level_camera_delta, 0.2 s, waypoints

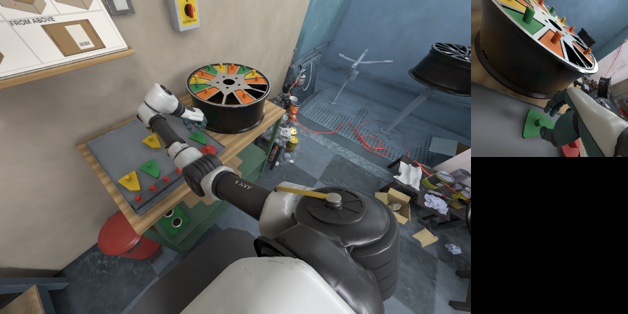R -154 506 541, 0 100 0, 84 0 54, 27, tips 15 26 124, 24 67 125, 6 68 125, -10 40 66, -22 39 59. Base. Head -40 49. Camera 1371, 4 80 60, 100 -6 0

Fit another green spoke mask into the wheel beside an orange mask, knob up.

R501501501500501500499t500499500i500500500m500500500r500500500l500500500 B500500500 E500500
